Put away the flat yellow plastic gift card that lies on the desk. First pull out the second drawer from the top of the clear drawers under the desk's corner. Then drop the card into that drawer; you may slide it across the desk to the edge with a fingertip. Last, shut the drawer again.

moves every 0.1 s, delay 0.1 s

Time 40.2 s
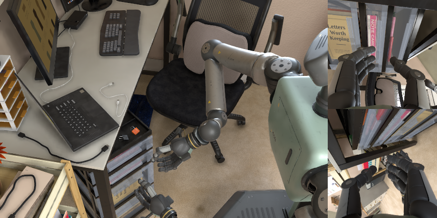C546 R491770440420559487558581510024t500478645i523520647m500520646r477520646e547706528 L476798428437500577500400500032t500526645i523476647m500476647r477476647e540745323

L502499498
hold
hold
hold
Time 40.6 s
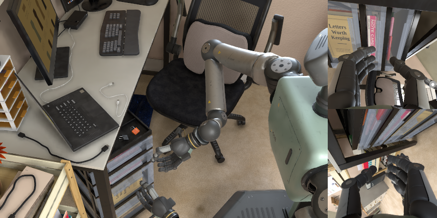C546 R491770440420559487558581510024t500478645i523520647m500520646r477520646e547706528 L477798428437499578500400499032t500526645i523476647m500476647r477476647e540745322

hold
hold
hold
hold
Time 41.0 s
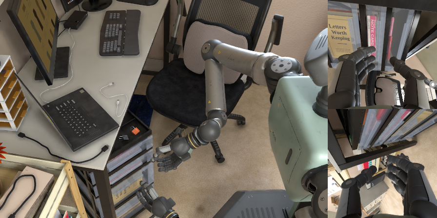C546 R491770440420559487558581510024t500478645i523520647m500520646r477520646e547706528 L477798428437499578500400499032t500526645i523476647m500476647r477476647e540746322

hold
hold
hold
hold
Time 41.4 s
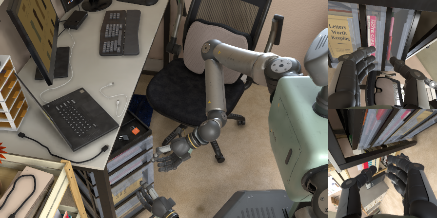C546 R491770440420559487558581510024t500478645i523520647m500520646r477520646e547706528 L477798428437499578500400499032t500526645i523476647m500476647r477476647e540746322

done
